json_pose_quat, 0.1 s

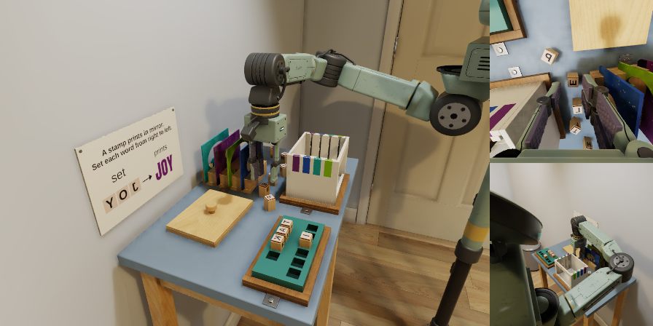R 531 421 67, 0 0 -100, 99 12 0, 33. Base. Camera 118 951 420, 60 -67 -44, -75 -66 -3
{"arm": {"position": [0.531, 0.421, 0.067], "rotation": [0.000, -0.662, -0.750, 0.000], "gripper": 0.033}, "base": [0.000, 0.000, 0.000]}

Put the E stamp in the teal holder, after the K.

{"arm": {"position": [0.531, 0.421, 0.050], "rotation": [0.000, -0.665, -0.747, 0.000]}}
